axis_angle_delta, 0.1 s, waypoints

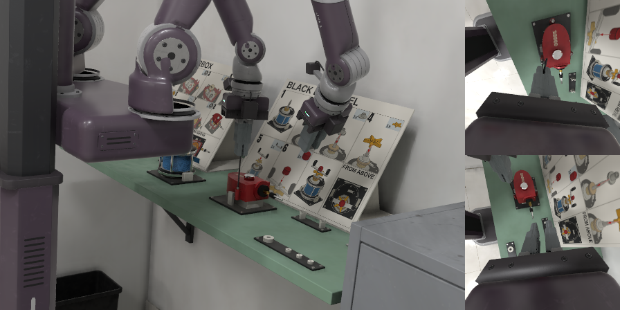R 406 -210 190, 21 57 -79, 97 -6 22, 16. L 353 -52 141, 0 0 -100, 92 -38 0, 2. Base. Camera -616 -1272 511, 59 77 -24, 80 -59 8

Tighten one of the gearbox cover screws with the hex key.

right position: 0.0 0.0 0.0
left position: 0.0 0.0 -0.2; rotation: 0.00 0.00 -1.00 28.0; gripper: 0.0
base: 0.1 0.0 0.0
